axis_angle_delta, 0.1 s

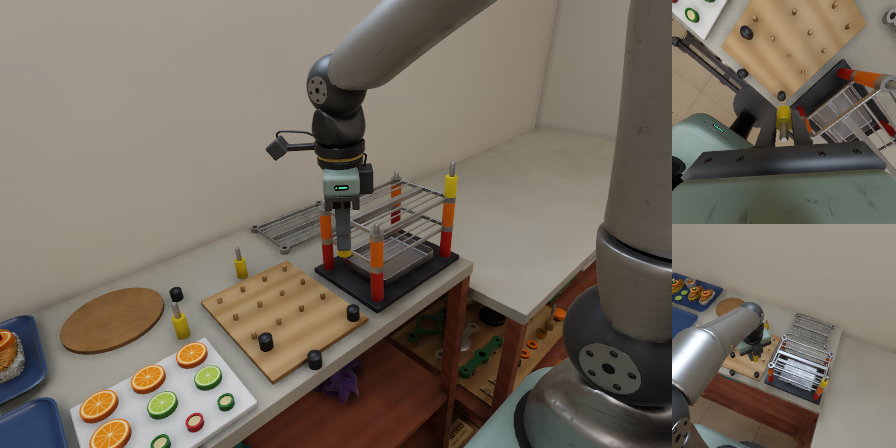R 403 52 165, 0 1 -100, 76 -65 0, 20. Base. Camera 0 391 471, 69 -55 -47, -65 -76 -5

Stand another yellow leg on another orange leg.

position: -0.3 -3.5 4.0; rotation: -0.71 0.71 0.03 0.2; gripper: 0.0
base: 0.0 0.0 0.0
